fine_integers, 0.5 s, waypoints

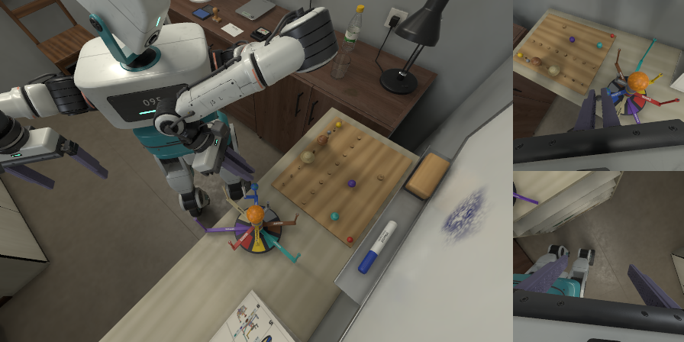R 283 -233 275, 0 0 -100, 0 -100 0, 128. L 337 209 216, 20 53 -83, 94 -34 1, 12. Base. Camera 636 200 785, -47 5 -88, 19 98 -5
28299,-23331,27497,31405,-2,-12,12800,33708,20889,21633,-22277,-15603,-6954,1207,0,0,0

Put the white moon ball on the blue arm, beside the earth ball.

28332,-23359,27480,31423,0,-7,12800,31770,17858,20512,-21780,-16167,-6689,0,1,2,1
